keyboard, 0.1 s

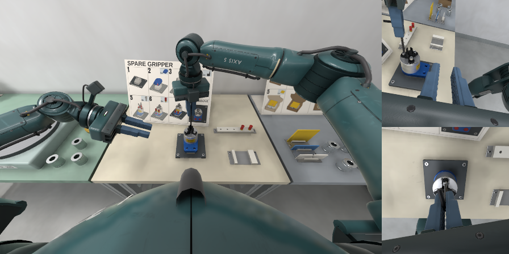R 0 317 361, 0 100 -1, 97 0 24, 4. L -130 284 243, 92 39 -2, -2 0 -100, 20. Base. Head 0 48. Camera 1346, 0 74 67, 100 0 0

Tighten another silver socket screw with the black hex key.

R> f1 w1 q3 x4
